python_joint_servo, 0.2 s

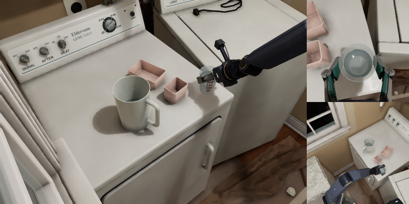R joints 48 33 5 113 -139 13 -35, 484 -394 990, 41 -55 -72, -80 -60 0, 70. Camera 568 303 1618, 12 -65 -75, -99 -15 -3
arm.servo_j([0.829, 0.573, 0.080, 1.977, -2.422, 0.222, -0.614])
arm.gripper.move(0.070)

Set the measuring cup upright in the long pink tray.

arm.servo_j([0.794, 0.555, 0.037, 1.966, -2.387, 0.187, -0.637])
arm.gripper.move(0.067)
